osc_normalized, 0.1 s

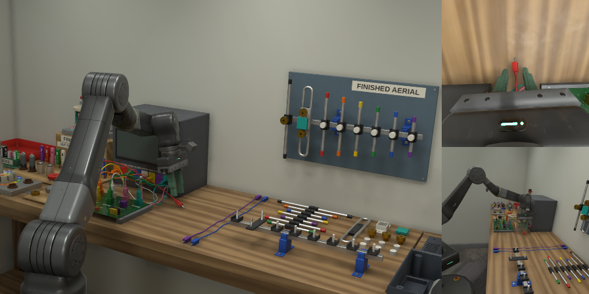R 436 507 54, 16 -14 -98, -66 -75 0, 31. Base. Camera 99 -1245 644, 26 94 -24, 97 -25 4

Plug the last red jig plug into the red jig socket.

[0.014, -0.014, -0.017, -0.007, -0.012, 0.000, 0.60, 0.000, 0.000, 0.000]
